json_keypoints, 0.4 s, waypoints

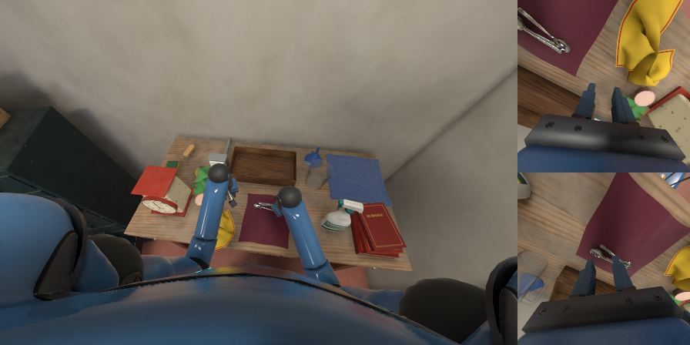R 401 -57 144, 21 2 -98, -64 76 -12, 32. L 439 185 147, 12 1 -99, -39 92 -4, 32. Base. Camera 101 9 870, 55 7 -83, 12 -99 0
{"right": {"points": [376.0, -59.6, 261.5, 417.4, -77.0, 147.3, 384.3, -37.8, 141.0]}, "left": {"points": [424.5, 183.9, 266.0, 429.1, 209.2, 146.0, 449.2, 161.7, 147.8]}, "base": [0.0, 0.0, 0.000]}

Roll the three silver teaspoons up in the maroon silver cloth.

{"right": {"points": [410.4, -76.9, 251.5, 451.3, -91.2, 136.7, 409.6, -61.5, 129.8]}, "left": {"points": [450.5, 163.2, 253.1, 461.8, 188.7, 133.6, 460.3, 137.1, 133.6]}}
